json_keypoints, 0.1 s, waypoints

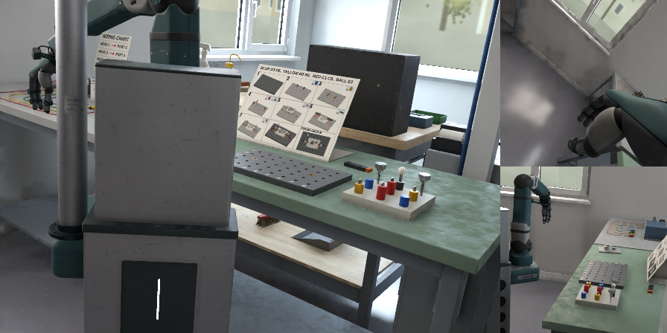R 373 358 1009, -2 3 -100, 71 70 1, 33, tips 15 22 125, 21 69 126, 4 70 125. Base. Camera -976 -55 1272, 96 -10 -28, -8 -99 9
{"arm": {"points": [375.1, 355.0, 1128.6, 354.3, 339.7, 1008.5, 391.9, 376.6, 1008.9], "thumb": [15.2, 21.8, 124.5], "index": [21.0, 69.1, 125.7], "middle": [4.2, 69.9, 125.4]}, "base": [0.0, 0.0, 0.000]}

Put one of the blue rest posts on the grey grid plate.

{"arm": {"points": [403.2, 300.1, 1125.4, 383.6, 289.3, 1005.4, 419.3, 316.5, 1005.5], "thumb": [15.2, 26.4, 123.9], "index": [21.0, 65.8, 125.2], "middle": [4.1, 69.4, 125.4]}}
